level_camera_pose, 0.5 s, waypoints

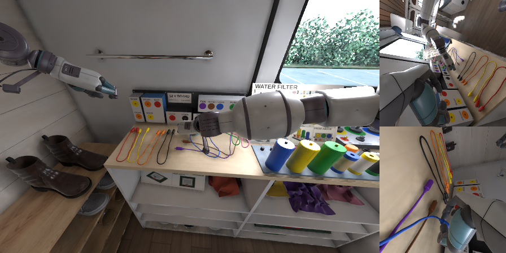R 8 427 548, 22 69 69, -95 1 30, 0, tips 24 44 132, 30 72 135, 9 56 80. L -336 202 492, 5 76 65, -100 0 8, 13, tips 24 -34 133, 26 -82 135, 9 -54 93. Base. Head 0 35. Camera 454, 0 58 81, 100 0 0
R502607387522569569405501530000t500500500i500500500m500500500 L416550373505576565400500508013t500500500i500500500m500500500 B500500500 E500500

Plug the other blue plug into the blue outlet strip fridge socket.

R507583388514580559402501521000t503515493i500485492m500500499 L416550373505576565400500508014m500499500
